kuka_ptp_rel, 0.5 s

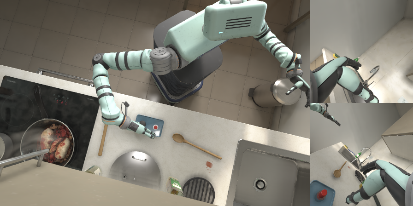R joints -46 54 66 123 145 -65 -28, 286 -461 141, 44 24 -87, 76 42 50, 71, tips 13 -3 105, 18 80 106, 3 81 105. L joints 18 37 6 129 53 -36 106, 511 210 216, 43 -89 17, -89 -44 -7, 81, tips 13 10 103, 18 -89 104, 3 -89 105. Torso joints 219. Base. Camera 263 -399 1046, -8 5 -100, 51 86 0

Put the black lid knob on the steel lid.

R: PTP_REL {A1 -0.08, A2 6.64, A3 0.80, A4 -7.12, A5 1.91, A6 -18.19, A7 3.91}
R: GRIP(57.0)
R: SET_thumb({thumb_x 0.1, thumb_y 7.6, thumb_z 0.3})
R: SET_index({index_x -0.1, index_y -6.9, index_z 0.8})
R: SET_middle({middle_x 0.1, middle_y -1.9, middle_z 0.0})
L: PTP_REL {A1 -0.11, A2 0.00, A3 -0.01, A4 0.01, A5 0.01, A6 0.10, A7 -0.07}
